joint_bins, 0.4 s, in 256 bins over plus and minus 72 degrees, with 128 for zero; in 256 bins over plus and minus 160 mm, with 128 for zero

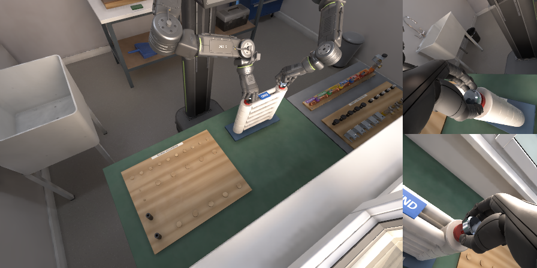R joints 71 37 -102 111 28 -75 96, 497 -106 1032, 0 0 -100, 99 -12 0, 11, tips 12 28 103, 20 54 105, 5 49 103, -8 35 47, -18 35 43. L joints 80 25 -107 65 129 -73 -107, 501 97 1034, 0 -1 -100, 70 72 0, 26, tips 12 -21 105, 20 -57 105, 6 -62 106, -8 -36 47, -18 -35 43. Torso joints 928. Base. Camera 885 -583 1642, -46 29 -84, 51 86 2

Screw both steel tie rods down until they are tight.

128 129 128 128 128 130 126 100 129 116 129 128 136 128 128 137 129 128 127 130 128 127 130 128 129 128 130 128 130 131 113 128 134 128 128 125 128 128 127 128 128 129 132 128 129 129 128 128 128 128
